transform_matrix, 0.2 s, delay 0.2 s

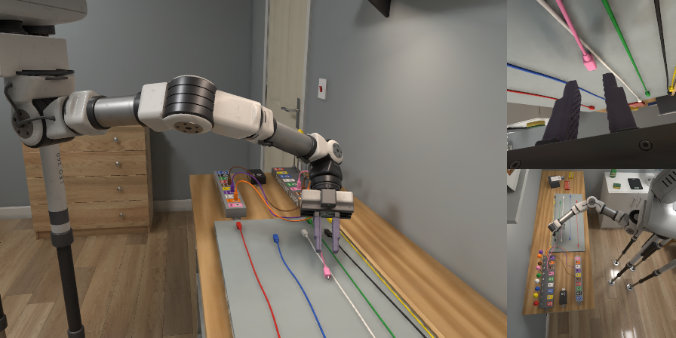R 860 14 68, 8 -70 -71, 99 11 0, 24. Base. Camera 837 -734 442, -18 95 -28, 98 19 3
matrix: -0.076 0.994 0.078 0.860 0.703 0.109 -0.703 0.014 -0.707 0.001 -0.707 0.068; gripper: 0.024
base: 0.000 0.000 0.000

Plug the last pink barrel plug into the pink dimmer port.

matrix: -0.114 0.987 0.115 0.862 0.698 0.162 -0.698 -0.009 -0.708 0.001 -0.707 0.046
